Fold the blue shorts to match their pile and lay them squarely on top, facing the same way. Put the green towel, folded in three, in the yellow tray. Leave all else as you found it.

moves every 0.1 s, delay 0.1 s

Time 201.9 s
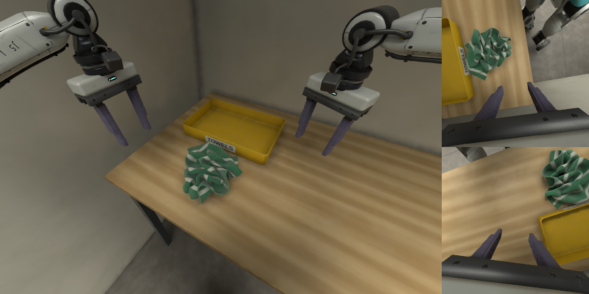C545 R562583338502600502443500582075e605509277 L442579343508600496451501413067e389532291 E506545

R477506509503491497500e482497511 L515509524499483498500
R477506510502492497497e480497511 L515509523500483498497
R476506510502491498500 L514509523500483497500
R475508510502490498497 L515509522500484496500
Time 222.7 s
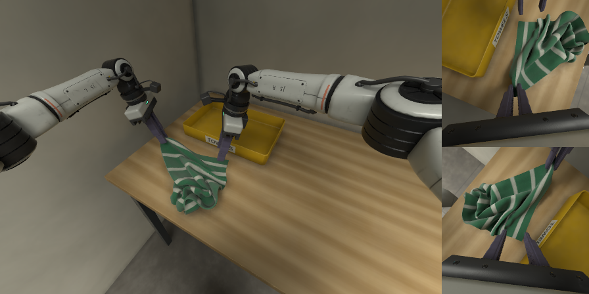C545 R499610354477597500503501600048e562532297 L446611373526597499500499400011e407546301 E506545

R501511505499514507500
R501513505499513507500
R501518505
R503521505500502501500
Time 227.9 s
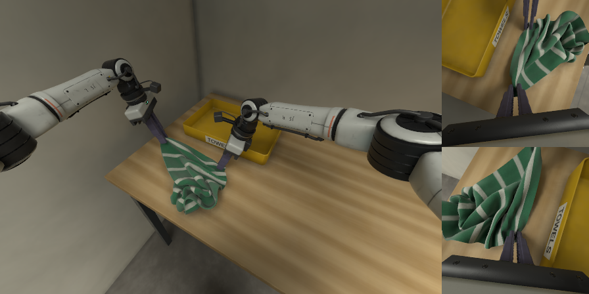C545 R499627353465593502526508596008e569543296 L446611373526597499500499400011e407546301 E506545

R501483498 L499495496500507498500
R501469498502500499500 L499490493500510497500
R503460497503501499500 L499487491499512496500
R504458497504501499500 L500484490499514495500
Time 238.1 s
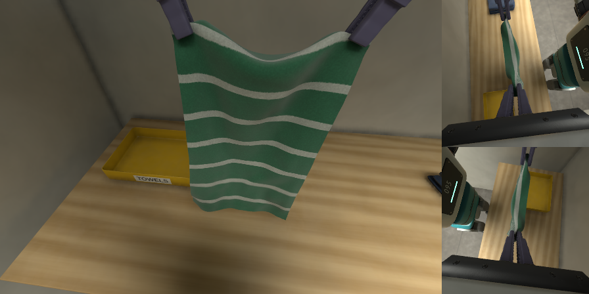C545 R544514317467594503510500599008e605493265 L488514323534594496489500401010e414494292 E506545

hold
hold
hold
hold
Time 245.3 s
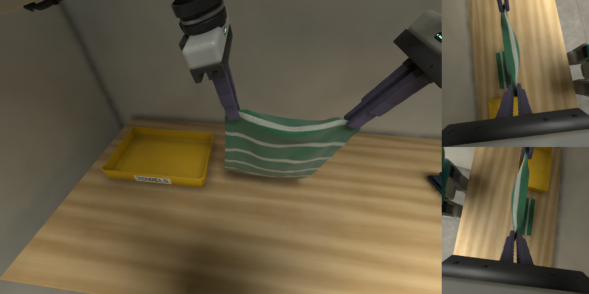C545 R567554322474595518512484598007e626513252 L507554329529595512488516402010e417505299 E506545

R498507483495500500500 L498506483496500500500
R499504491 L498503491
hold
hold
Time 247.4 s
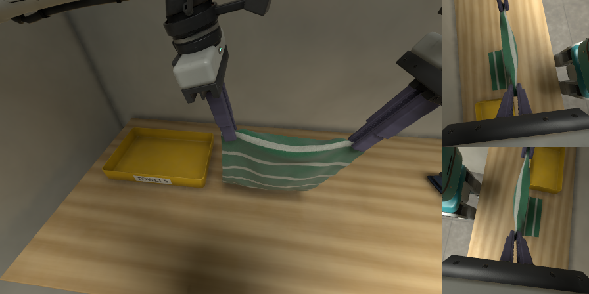C545 R565558310473596509511494599007e628515248 L505558318528596503488507401010e414506299 E506545

R498510482497500500500 L494511482496500500500
R499514485498500500500 L496515485
R500519487498500501500 L497519488499500500500
R500523488 L498522489498500501500
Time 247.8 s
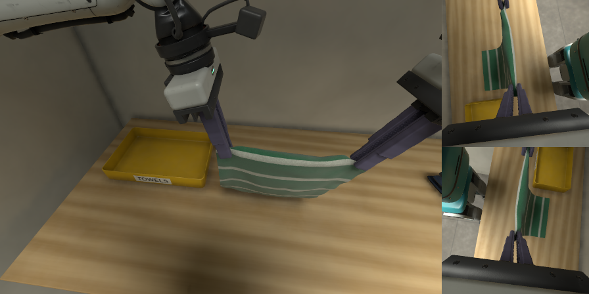C545 R565563303473596506512497599007e630518245 L503564310528596499488503401010e411508298 E506545

R501525490498500500500 L498525489
R501525490 L497526490499500500500e495507500
R500524489499500500500 L497525490
R500523489499500500500e504506490 L498523489499500500500
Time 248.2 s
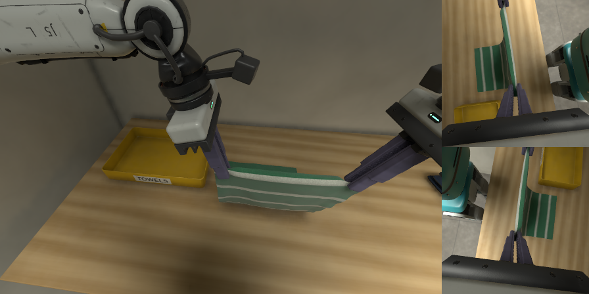C545 R565574298473596504512500599007e633522241 L502575306527596497488500401010e409511299 E506545

R499523488 L498522488
R499522488 L498522488
R499521488 L497521488
R500520488 L497521488
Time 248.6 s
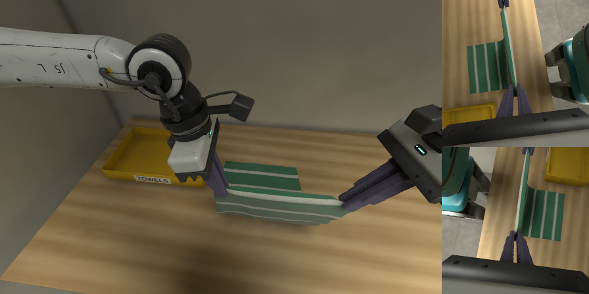C545 R564583293472596503511500599007e634526237 L501583301527596497488500401010e408515299 E506545

R500521487 L498521488
R499521487 L498521488
R499521488 L498521488
R499521489 L498521488
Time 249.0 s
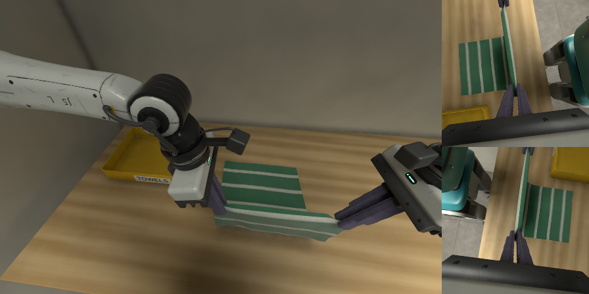C545 R564593287472596503512500599007e635530233 L500594295527596497488500401010e407519300 E506545

R500522489 L498521489e502506502
R500522489 L498522489
R499523489 L498523489
R499523491 L498523490
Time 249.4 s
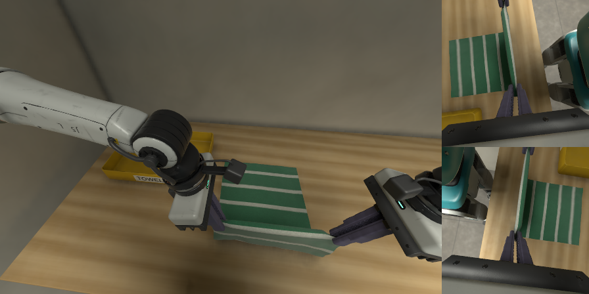C545 R563602283472596503511500599007e636533229 L500602291527596496488500401010e408522301 E506545

R500521495 L499522495
R501519501 L500520501
R502518510 L501517511
R503516518e497497517 L501515519
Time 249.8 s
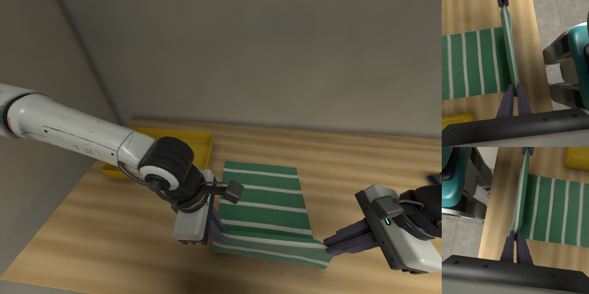C545 R563613282472596503512500599007e636535229 L499613289527596496488500401010e409528303 E506545

R503515522 L501515522
R503515523 L502515523
R503516520 L502517521
R503517518 L502518518
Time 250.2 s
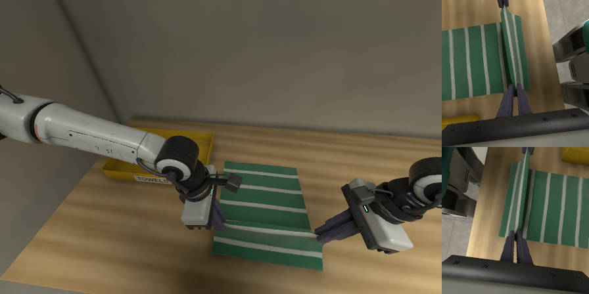C545 R564619290472596502512501599007e635535237 L500619297527596496488499401010e410532303 E506545

R503518517 L502518516e505508503
R503519515 L501519516e506506503
R502520514 L501520516
R502520513e495504514 L501520514
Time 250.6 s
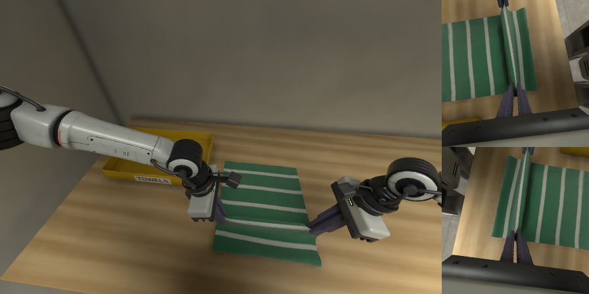C545 R565628297472596502511501599007e633536244 L501628305527596496488499401010e412536304 E506545

R502516510e495502512 L501516510
R501511507e497503507 L500512507
R501506503e499501503 L499506504
hold
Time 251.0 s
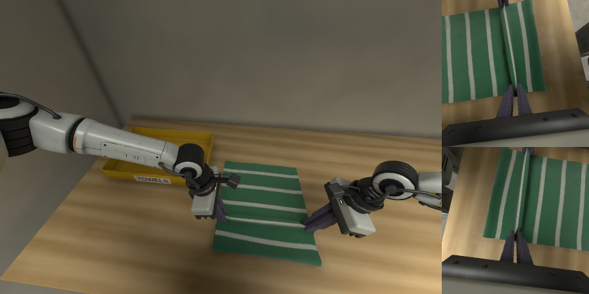C545 R565634301472596503512501599007e631538249 L502635309527596496488499401010e414540305 E506545

hold
hold
R501502504503500499500 L500501503503500500500
R502503507505500499500 L500503505505500500500
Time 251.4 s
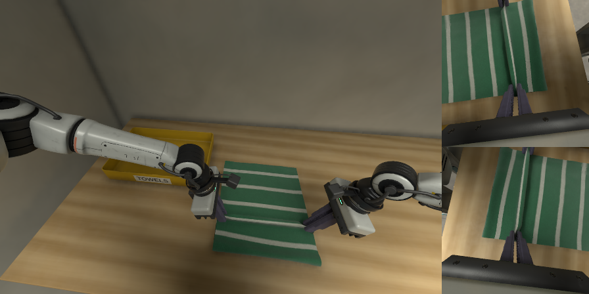C545 R565635302472596504512500599007e631538250 L502635309527596497488500401010e414540305 E506545

R502504508506500499500 L501503506506500499500
R502504508506500499500 L501503506506500499500
R502504508506500499500 L500503506506500500500
R502503508506500499500 L500503505506500500500
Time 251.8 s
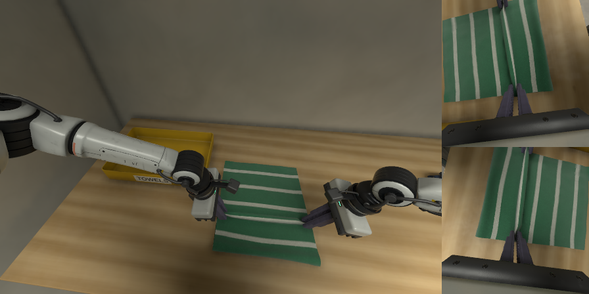C545 R566637305473596512511491599007e631539249 L502636312528596506488509401010e414541305 E506545

R502501505504500499500 L500502503
hold
L500500500500500500500
hold
R501500500500501500516 L499500501501500500513
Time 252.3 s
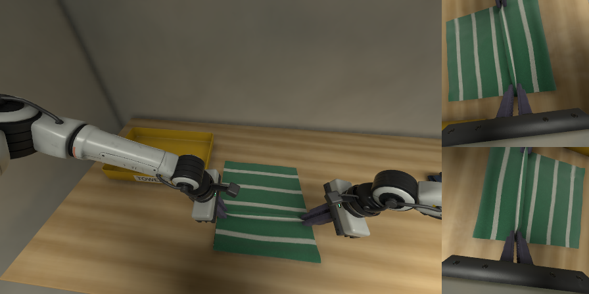C545 R566637307474595516511486598007e631539248 L502637313529595510488514402010e415541305 E506545

R501500502 L499499503
R501500504501500499535 L500499504500500500532
R501499507 L500498508
R501498509500500500535 L501497510500500499540
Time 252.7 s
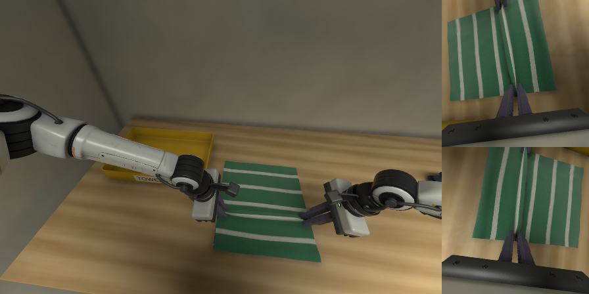C545 R567637308474595517512486598022e631539248 L502637314529595510488514402016e414541305 E506545

R501497510 L502497510
R500496509499500500504 L502496508500500500504
R501494508499500500500 L501494507499500501500
R501493506498500500503 L501493506498500501504
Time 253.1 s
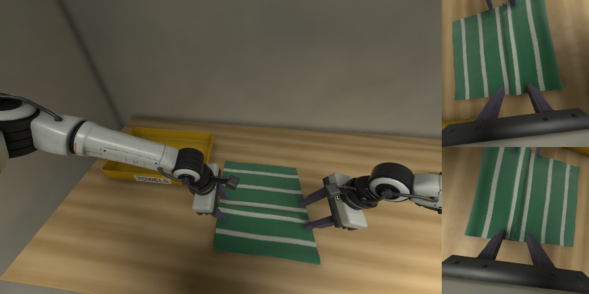C545 R567636311475595517512486598061e630539251 L502636317529595510488514402060e415540305 E506545

R501492505 L501492505498500500500
R500491506498500500500 L501492505498500500500
R500491505 L500492505498500500500
R500492505498500501500 L501491505498500500500
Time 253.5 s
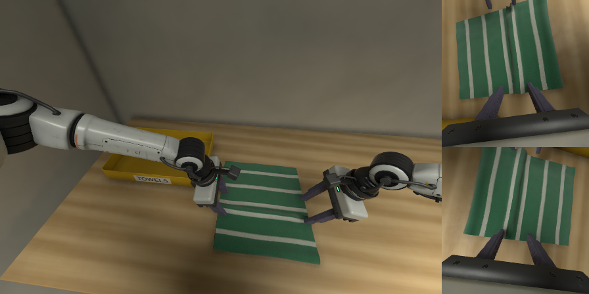C545 R567633314474596514512488599064e630538252 L503633320529595508488512401064e415539305 E506545

R501492504 L501491505
R500491504499500500500 L501492505499500500500
R501491504499500500500 L500492505498500500500
R501492504498500500500 L500491505
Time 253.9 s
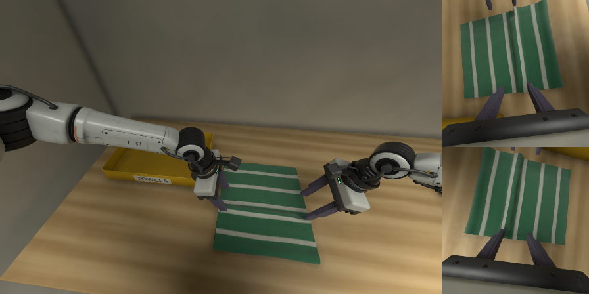C545 R567628316474596512512491599064e629537253 L503628322529596505488509401064e415537305 E506545

R500492504 L501491504499500500500
R500491503499500500500e498494504 L501492504499500501500e501498501
R500493503499500500500e499496502 L500493504499500501500e503494501
R500496502499500500500e498498503 L500495502499500500500
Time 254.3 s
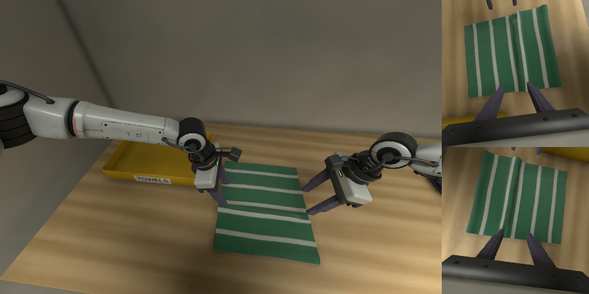C545 R568625318474596510512493599064e628535255 L503625324528596503488507401064e415536305 E506545

R500498500e500498500
hold
L500500500
hold
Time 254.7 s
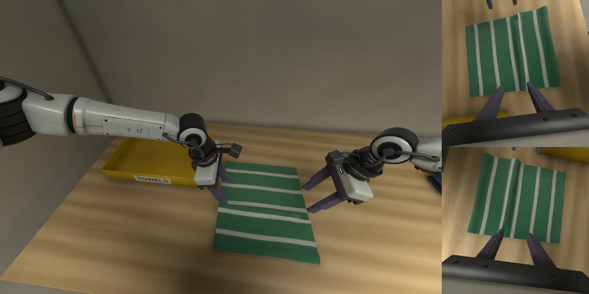C545 R568623318474596509512494599064e628534255 L503623325528596502488506401064e415535305 E506545

R500501500500500500497 L501501500500500500496
R498503499500500501500 L502502499
R495505497501500501490 L504505498501500499490
R492507495502500502500 L507508496501500497500
R491510494502500503484 L508511495501500497493
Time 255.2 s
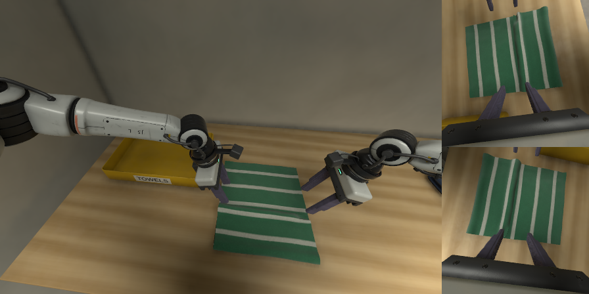C545 R567625317473596509512494599064e628535255 L504624325529596503488507401054e416535306 E506545

R491512494502500503500 L508512496502500497500
R492513496503499503496 L507512497502501497497
R494514498 L505513498501501497500
R496514499501500502500 L504514500501500498500
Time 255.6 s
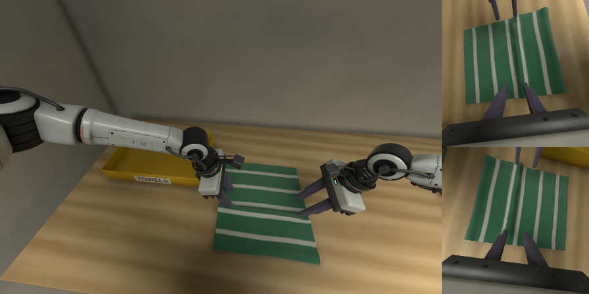C545 R563630315469594513512491599044e629537254 L508629323533594505488509401044e417539306 E506545

R497514500501500501500 L502515500
R499514501 L501514500
R500512501 L501512501
R501508502 L501508502
